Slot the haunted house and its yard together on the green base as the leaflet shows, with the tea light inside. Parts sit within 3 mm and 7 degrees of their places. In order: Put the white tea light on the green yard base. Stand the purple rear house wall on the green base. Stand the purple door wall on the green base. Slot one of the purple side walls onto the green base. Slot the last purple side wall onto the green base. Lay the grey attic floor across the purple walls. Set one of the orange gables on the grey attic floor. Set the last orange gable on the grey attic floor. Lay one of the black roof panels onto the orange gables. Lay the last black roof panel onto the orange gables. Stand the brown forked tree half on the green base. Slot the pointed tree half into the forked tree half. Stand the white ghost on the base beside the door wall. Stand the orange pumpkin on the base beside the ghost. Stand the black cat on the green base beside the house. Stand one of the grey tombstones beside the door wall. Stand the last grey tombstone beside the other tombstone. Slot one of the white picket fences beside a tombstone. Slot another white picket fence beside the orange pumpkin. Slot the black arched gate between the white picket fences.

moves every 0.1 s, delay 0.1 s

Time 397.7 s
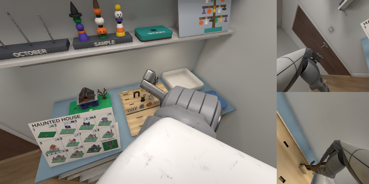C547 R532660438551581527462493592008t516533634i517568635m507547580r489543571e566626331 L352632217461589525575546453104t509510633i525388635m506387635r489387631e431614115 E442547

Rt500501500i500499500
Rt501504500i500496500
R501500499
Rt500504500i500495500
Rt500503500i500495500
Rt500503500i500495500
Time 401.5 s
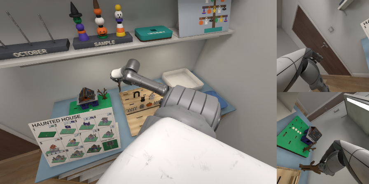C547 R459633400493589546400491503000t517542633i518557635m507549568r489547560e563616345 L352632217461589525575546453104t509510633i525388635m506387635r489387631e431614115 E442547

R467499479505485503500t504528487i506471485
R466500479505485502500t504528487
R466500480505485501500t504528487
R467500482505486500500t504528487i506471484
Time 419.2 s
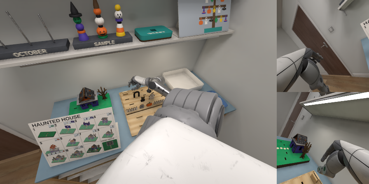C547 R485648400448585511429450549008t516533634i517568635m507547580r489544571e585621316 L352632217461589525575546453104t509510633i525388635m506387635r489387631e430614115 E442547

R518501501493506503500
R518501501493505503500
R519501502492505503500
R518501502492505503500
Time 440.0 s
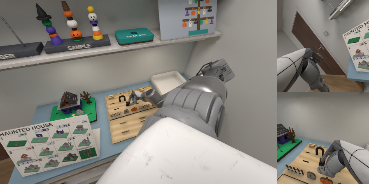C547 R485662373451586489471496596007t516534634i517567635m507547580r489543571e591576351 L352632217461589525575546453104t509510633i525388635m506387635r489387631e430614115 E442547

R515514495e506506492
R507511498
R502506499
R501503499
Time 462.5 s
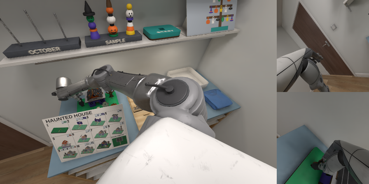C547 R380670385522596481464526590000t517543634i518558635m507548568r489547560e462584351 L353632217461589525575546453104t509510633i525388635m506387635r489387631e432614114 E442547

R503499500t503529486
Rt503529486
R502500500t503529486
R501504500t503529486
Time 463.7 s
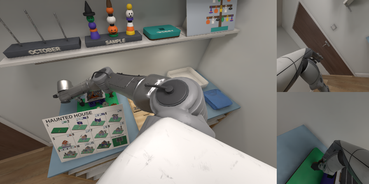C547 R380673386520597489464518591000t517543634i518558635m507548568r489547560e462586349 L353632217461589525575546453104t509510633i525388635m506387635r489387631e432613115 E442547

R505501492512500505500t503529486
R505502492510500504500t503529486
R503502493507500503500t503529486
Rt503529486
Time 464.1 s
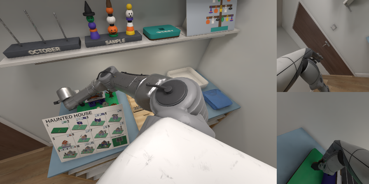C547 R381673384513599505463500593000t517543634i518558635m507548568r489547560e467587353 L353632217461589525575546453104t509510633i525388635m506387635r489387631e432613115 E442547

R502500499501500501500t503529486
Rt503529486
Rt503529486
Rt503528486
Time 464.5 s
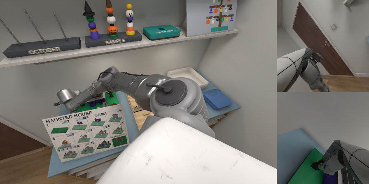C547 R381674383512599507463498593000t517543634i518558635m507548568r489547560e468588354 L353632217461589525575546453104t509510633i525388635m506387635r489387631e432614115 E442547

Rt503528486
R501499499501500500500t503528486
R502500496505500501500t503528487
R503501495508500502500t503528487
R503502497506500501500t503528487
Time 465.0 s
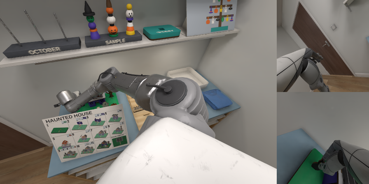C547 R382674382511599512463493593000t517543633i518558635m507548568r489547560e468589353 L353632217461589525575546453104t509510633i525388635m506387635r489387631e432614115 E442547

R502502499t503528487
Rt503528487
Rt503528487
Rt503528487
Rt503528487
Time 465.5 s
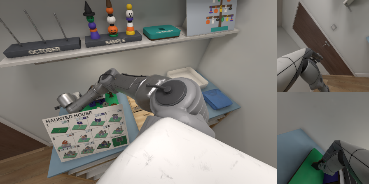C547 R382675382511598515463490592000t517543633i518558635m507548568r489547560e468590353 L353632217461589525575546453104t509510633i525388635m506387635r489387631e432614115 E442547

Rt502520492i504478490
R502498500t500506498i501493498
Rt500499500i500501500
hold
Ri500501500
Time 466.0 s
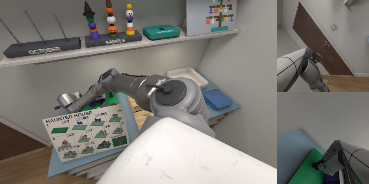C547 R382675382511598515463490592000t517541634i518559636m507548568r489547560e468590353 L353632217461589525575546453104t509510633i525388635m506387635r489387631e432614115 E442547

Rt500500499
R501498500t500497499i500503499
R501497500t499493500i499507499m500500502r500498504e497497500
R501494500t499493501m500500505r500499505e498495501
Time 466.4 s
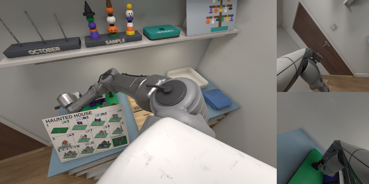C547 R382674382511598515463490592000t517540633i518561636m507548568r489547560e468590353 L353632217461589525575546453104t509510633i525388635m506387635r489387631e432614115 E442547

R501484499t499496501m500499504r500499506e500490505
R501472499500499499500m500499507r500499506e501484509
R502460497500498496500m499500505e499476511
R504453496500496492500r500498504e497470511
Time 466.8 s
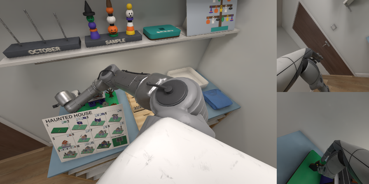C547 R382668382511598516463490592008t516533634i517568635m507547574r489545567e469585356 L353632217461589525575546453104t509510633i525388635m506387635r489387631e432613114 E442547

R507456494499492489500m500500502
R511464493497488487500m500500502
R515474493496486487500m500500502
R517482493496485489500m500500502
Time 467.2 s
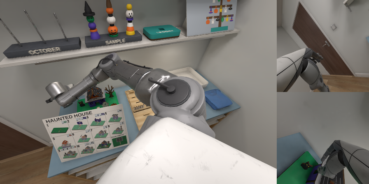C547 R385651380523596517452496587008t516534634i517568635m507547578r489543571e470573362 L353632217461589525575546453104t509510633i525388635m506387635r489387631e432614115 E442547

R518490493495485490500
R518494493494485490500
R518497493494485490500m500500501
R518499493494485491500e508488507
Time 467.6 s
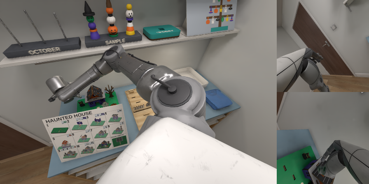C547 R392645376533593517434510574008t516534634i517568635m507547580r489543571e476566367 L353632217461589525575546453104t509510633i525388635m506387635r489387631e432614115 E442547

R518501494493485491500
R518502494493485491500
R519503494493485491500
R520503495492485491500
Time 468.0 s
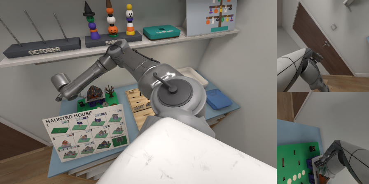C547 R400646374542589517421526556008t516534634i517568635m507547580r489543571e481562370 L353632217461589525575546453104t509510633i525388635m506387635r489387631e432614115 E442547

R520503495491486491500
R521503495492486492500
R523503495492486492500
R525504497491486492500
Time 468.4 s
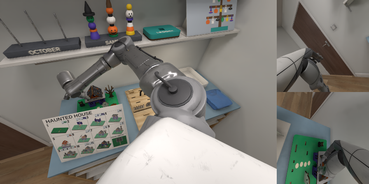C547 R408648371549585518416542534008t516534634i517568635m507547580r489543571e486559373 L353632217461589525575546453104t509510633i525388635m506387635r489387631e432614115 E442547

R527504498490486493500
R529503499490486495500
R532503500490486496500e520492507
R535503502490486496500
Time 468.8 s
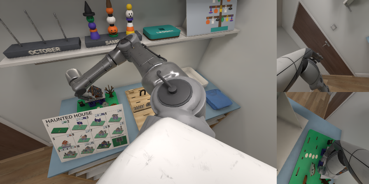C547 R419649370554582518416553509008t516534634i517568635m507547580r489543571e493557376 L353632217461589525575546453104t509510633i525388635m506387635r489387631e432614115 E442547

R539503504490486496500
R543503505490485497500
R547502508489485497500
R551502511489486496500
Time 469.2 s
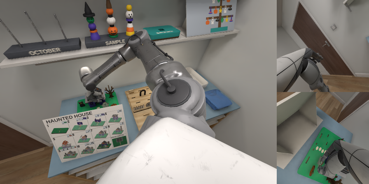C547 R435652372554582518419557482008t516534634i517568635m507547580r489543571e505554379 L353633217461589525575546453104t509510633i525388635m506387635r489387631e432614115 E442547

R554502512490486496500
R555502512490486497500
R554502512490485497500
R554502512490485496500
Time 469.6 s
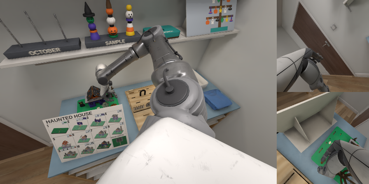C547 R457653376553583518429555457008t516534634i517568635m507547580r489543571e521551381 L353633217461589525575546453104t509510633i525388635m506387635r489387631e432614115 E442547

R554502512490486495500
R554502513490486496500
R555502513490485496500
R555502512490485496500
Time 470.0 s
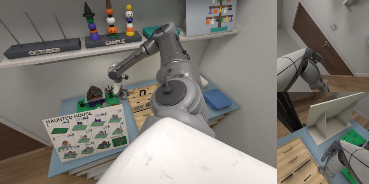C547 R480654382553583517443550435008t516534634i517568635m507547580r489543571e534548380 L353633217461589525575546453104t509510633i525388635m506387635r489387631e432614115 E442547

R554502512490485495500
R554503512490486495500e512496497
R554503512490486495500
R554501512491485496500
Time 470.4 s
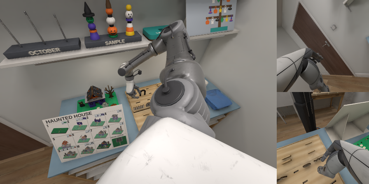C547 R502655387553583517462541417008t516534634i517568635m507547580r489543571e542545378 L352632217461589525575546453104t509510633i525388635m506387635r489387631e431614115 E442547

R555501511491485496500
R555502512490485495500
R554502512490485495500
R554502512491485496500
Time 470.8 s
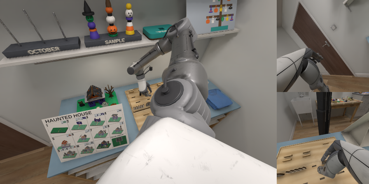C547 R525655392554583517484530406008t516534634i517568635m507547580r489543571e548544377 L352631217461589525575546453104t509510633i525388635m506387635r489387631e431613114 E442547

R554502511491485496500
R554502511491485495500
R554503511491485495500
R554505511490485496500e503506499
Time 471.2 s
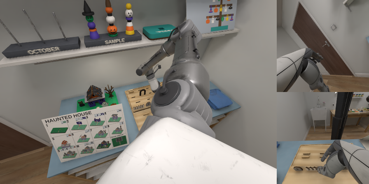C547 R548657397554583517507516402008t516534634i517568635m507547580r489543571e553545376 L352632217461589525575546453104t509510633i525388635m506387635r489387631e431613114 E442547

R552508511491485496500
R546513510492487496500
R532519507495490497500
R518521503498494498500
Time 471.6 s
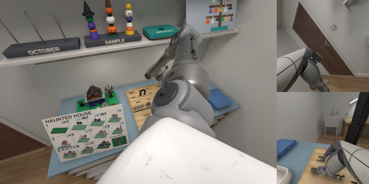C547 R570661402554582516527501404008t516534634i517568635m507547580r489543571e554550375 L352632217461589525575546453104t509510633i525388635m506387635r489387631e431614115 E442547

R507515501
R502507499
R500502498
R500501499
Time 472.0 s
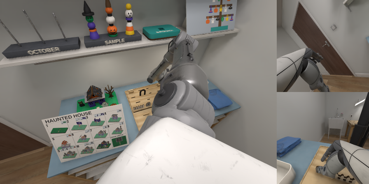C547 R574668403555582517532498405008t516534634i517568635m507547580r489543571e552556376 L352632217461589525575546453104t509510633i525388635m506387635r489387631e431614114 E442547

hold
R500499499
hold
hold
hold
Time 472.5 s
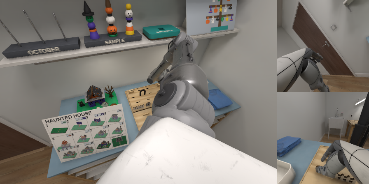C547 R574668403555582518532499405008t516534634i517568635m507547580r489543571e552556376 L352632217461589525575546453104t509510633i525388635m506387635r489387631e431614115 E442547

hold
R500499498
R499499498
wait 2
R500500499
R500510498
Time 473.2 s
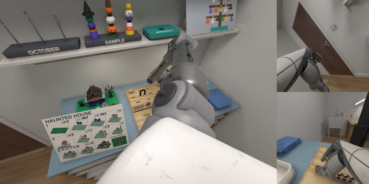C547 R574668403555582518532499405008t516534634i517568635m507547580r489543571e552556376 L352632217461589525575546453104t509510633i525388635m506387635r489387631e431614115 E442547

R499520497
R499523498
R500519499
R500510498500500500500
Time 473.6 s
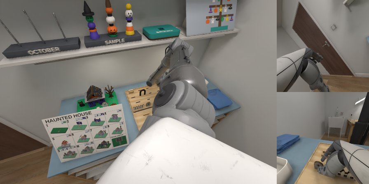C547 R574676403555582517532498405008t516534634i517568635m507547580r489543571e549563376 L352632217461589525575546453104t509510633i525388635m506387635r489387631e431613114 E442547

R500502498
hold
hold
R501499499t500501500
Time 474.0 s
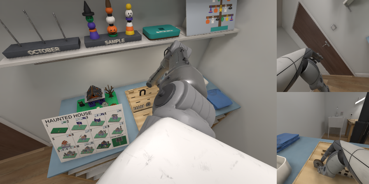C547 R574678403555582517532498405008t516534634i517568635m507547580r489543571e548565376 L352632217461589525575546453104t509510633i525388635m506387635r489387631e431614115 E442547

R501500499t501504500i500497500
hold
Rt501504500
Rt500503500i500497500
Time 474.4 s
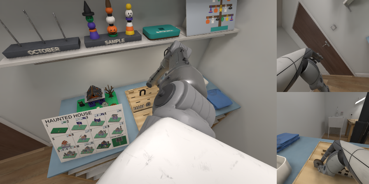C547 R574679403555582517532498405003t516537634i517566635m507547580r489543571e548566376 L352632217461589524575546453104t509510633i525388635m506387635r489387631e431614114 E442547

Rt500503500
Rt500503500i500497500
Rt500503500i500497500
Rt500503500i500497500
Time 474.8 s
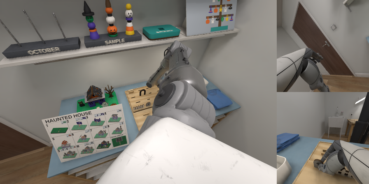C547 R574679403555582517532498405000t517541634i517563635m507547580r489543571e548566376 L352632217461589525575546453104t509510633i525388635m506387635r489387631e431614115 E442547

R500497499t500503500i500496500
R500490499t500504499i501496499e499489501
R499480499t502516494i503484494m500500497r500501498
R494469498t503527487i505474487r500500497
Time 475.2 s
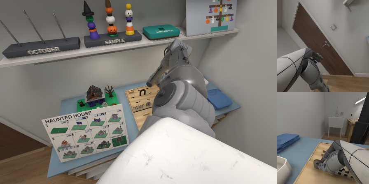C547 R574676403555582517532499405000t517542634i517561635m507547580r489543571e548564376 L352632217461589524575546453104t509510633i525388635m506387635r489387631e431613114 E442547

R487463496t503530485i505472485m500500496r500500497
R475467494500501500500t503529486i505470485m500500497r500500497
R462474492500502500500t503529486m500500497r500500497
R453484491500502500500t503529486i505471485m500500497r500500497
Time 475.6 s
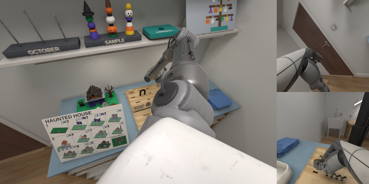C547 R565662401554582518532499405000t518544634i518560635m507547576r489544567e551552376 L352632217461589525575546453104t509510633i525388635m506387635r489387631e430613115 E442547

R450491490501502500500t503529486m500500497r500501497
R449497490t503529486m500500497r500501497
R449499490500501500500t504529486m500500497r500501497
R449499489500502500500t504529486m500500497r500501497e472509506
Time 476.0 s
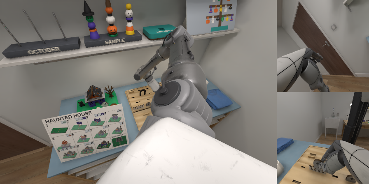C547 R544659398555582517530500405000t518544634i518560635m507548572r489545563e547551377 L352632217461589524575546453104t509510633i525388635m506387635r489387631e431613115 E442547

R450499489501502500500t504529486m500500497e471506505
R450499490t504529486m500501497r500501499
R452499490501501501500t504529486r500501499
R458499491t504529486
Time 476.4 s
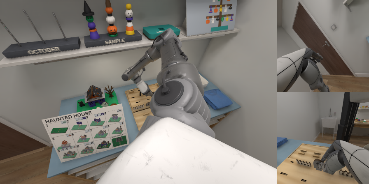C547 R523659394555582517528501404000t518544634i518560635m507548568r489546561e535554380 L353632217461589524575546453104t509510633i525388635m506387635r489387631e431614115 E442547

R467500493t504529486
R483499496500501500500t504529486
R495499498t504529486
Rt504529486
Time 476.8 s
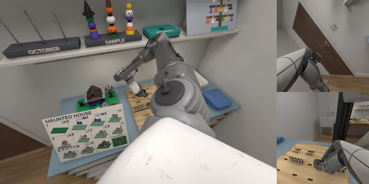C547 R511659391555582517527502404000t518544634i518560635m507549568r489546560e527558380 L353632217461589525575546453104t509510633i525388635m506387635r489387631e431613114 E442547

Rt504529486
Rt504529486
Rt504529486
Rt504529486 B502502500
Rt504529486 B507508500
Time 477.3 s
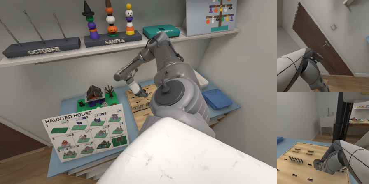C547 R511659391555582517527502404000t518544634i518560635m507549568r489546560e527558380 L353632217461589525575546453104t509510633i525388635m506387635r489387631e431613114 E442547

Rt504529486 B513517500
Rt504529486 B520526501
Rt504529486 B527534501
Rt504529486 B533541501
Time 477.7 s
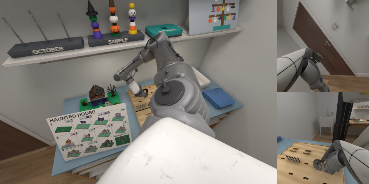C547 R510659391555582517527502404000t518544634i518560635m507549568r489546560e525558379 L351631216460588524575547453104t509510633i525388635m506387635r489387631e429613114 E442547

Rt504529486 B537547501
Rt504529486 B539550502
Rt504529486 B541552502
Rt504529486 B542553502
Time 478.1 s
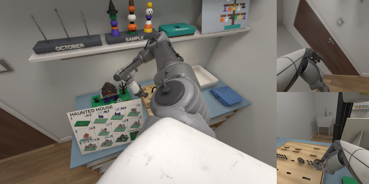C547 R511659391555582517527502404000t518544634i518560635m507549568r489546560e527558380 L352632217461589524575546453104t509510633i525388635m506387635r489387631e431613114 E442547

Rt504529486 B540552501
Rt504529486 B538549501
Rt504529486 B535544502
Rt504529486 B530538502
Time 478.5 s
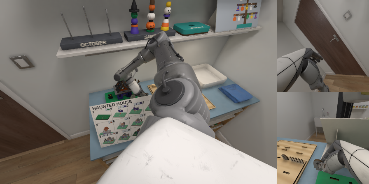C547 R511659391555582517527502404000t518544634i518560635m507549568r489546560e528558380 L353632217461589525575546453104t509510633i525388635m506387635r489387631e432613115 E442547

Rt504529486 B524531501
Rt504529486 B518522500
Rt504529486i506471484 B511513500
Rt504529486
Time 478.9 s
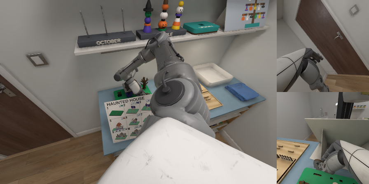C547 R512659392555582517527502404000t518544634i518560635m507549568r489546560e529557381 L353632217461589525575546453104t509510633i525388635m506387635r489387631e433613115 E442547

Rt504529486
Rt504529486i506471485
Rt504529486
Rt504529486
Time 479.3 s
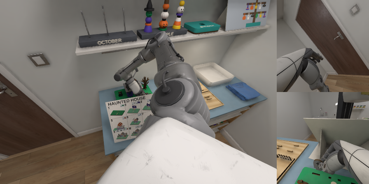C547 R511659391555582517527502404000t517544634i518559635m507549568r489546560e527557380 L353631216460589525575547453104t509510633i525388635m506387635r489387631e431613114 E442547

Rt504529486
Rt504529486
Rt504529486
Rt503529486
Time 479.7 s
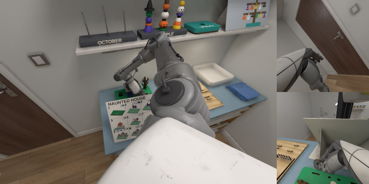C547 R511659391555582517527502404000t517544634i518559635m507549568r489546560e527558380 L353632217461589525575546453104t509510633i525388635m506387635r489387631e431613115 E442547

Rt503529486
R497499499501500500500t503529486
R485500499503500501500t503529486
R473502500505500501500t503529486
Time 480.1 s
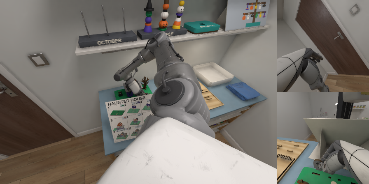C547 R511659391555582517527502404000t517544634i518559635m507549568r489546560e527558380 L353632217461589525575546453104t509510633i525388635m506387635r489387631e431613114 E442547

R464504501508499502500t503529486
R459505501511499503500t503529486
R456506500512499503500t503529486
R457509499512499503500t503529486e469508496
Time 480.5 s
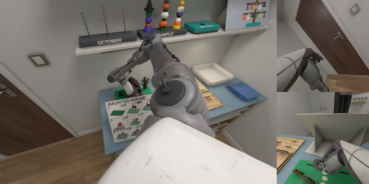C547 R496661393553581527527514405000t517544634i518559635m507549568r489546560e519561380 L353632217461589524575546453104t509510633i525388635m506387635r489387631e431613114 E442547

R461513499509500503500t503529486
R467516500506500502500t503529486
R479518501503500502500t503529486
R490517500502500502500t503529486
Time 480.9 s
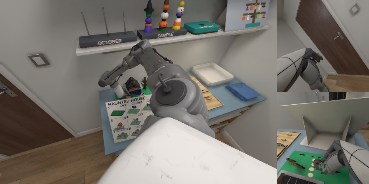C547 R479667393551578537527527407000t517544634i518559635m507549568r489546560e506567378 L353632217461589525575546453104t509510633i525388635m506387635r489387631e432614115 E442547

R498512499t503529486
R501506499t503529486
Rt503529486
R501500500t503529486
